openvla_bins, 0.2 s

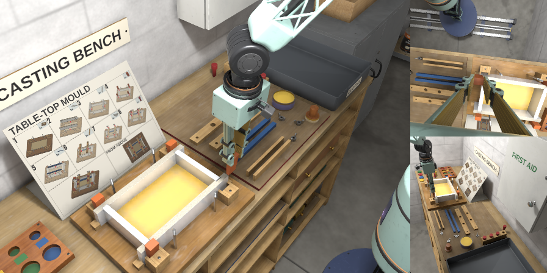R 77 46 1096, -3 67 75, -67 54 -51, 28. Camera 996, 0 -72 -70

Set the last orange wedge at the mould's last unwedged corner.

119 143 129 128 128 129 32
